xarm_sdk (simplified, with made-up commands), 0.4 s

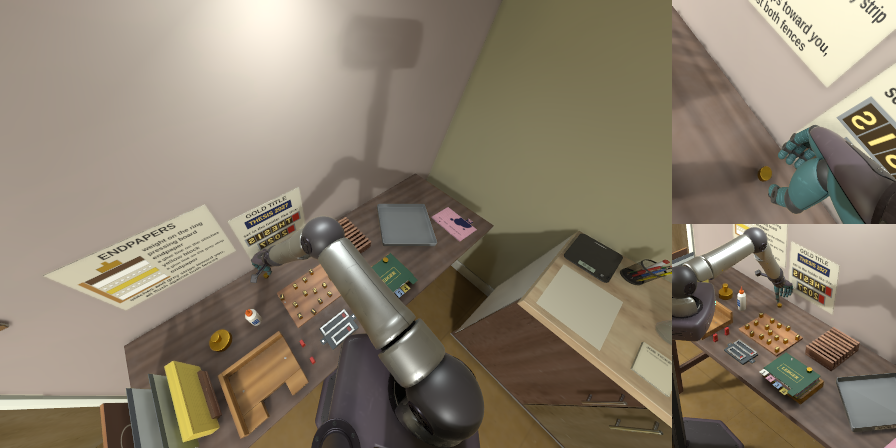R 379 580 66, -1 0 -100, 32 95 0, 38, tips 15 20 125, 21 73 126, 4 73 126, -13 73 122, -28 76 110. Base. Camera 15 174 974, 60 14 -79, 22 -97 0
arm.set_servo_cartesian([379.4, 580.5, 66.2, 179.9, -0.3, 161.4])
arm.set_gripper_position(334)
arm.move_thumb(14.9, 20.2, 124.7)
arm.move_index(21.2, 72.8, 125.6)
arm.move_middle(3.7, 73.0, 125.6)
arm.move_ring(-12.7, 73.2, 121.8)
arm.move_little(-27.8, 75.8, 109.6)
base.move(0.0, 0.0, 0.0)

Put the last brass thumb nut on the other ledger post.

arm.set_servo_cartesian([375.8, 584.9, 24.7, 179.9, -0.3, 161.4])
arm.set_gripper_position(335)
arm.move_thumb(15.0, 20.3, 124.7)
arm.move_index(21.3, 72.6, 125.5)
arm.move_middle(3.7, 73.1, 125.2)
arm.move_ring(-12.7, 72.8, 121.7)
arm.move_little(-27.3, 75.1, 109.5)
base.move(0.0, 0.1, 0.0)
